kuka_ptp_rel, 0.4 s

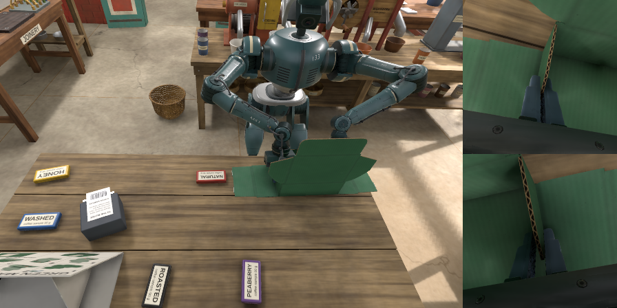R joints 92 30 -106 96 73 -67 66, 528 -106 21, 31 2 -95, 8 -100 0, 13. L joints 107 30 -126 111 -126 59 -81, 523 129 44, 59 3 -81, 4 -100 0, 2. Torso joints 313. Base. Camera 1143 -340 828, -68 5 -73, 2 100 5

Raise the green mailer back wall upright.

R: PTP_REL {A1 -0.31, A2 0.05, A3 -0.11, A4 -0.02, A5 -0.29, A6 0.24, A7 0.03}
L: PTP_REL {A1 0.05, A2 0.00, A3 0.03, A4 -0.03, A5 0.11, A6 -0.01, A7 -0.09}
L: GRIP(0.0)
